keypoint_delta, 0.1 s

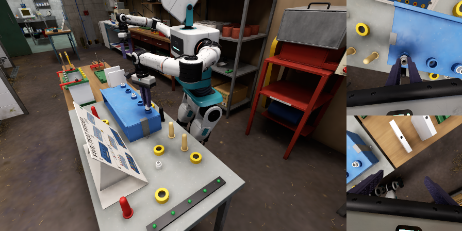R -381 367 1410, 0 100 0, 17 0 99, 128. L -167 484 814, 0 100 0, -81 0 59, 20. Base. Camera 643, -3 57 82, 100 4 0

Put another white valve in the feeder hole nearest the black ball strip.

L500510500505500497495500504 B500500500
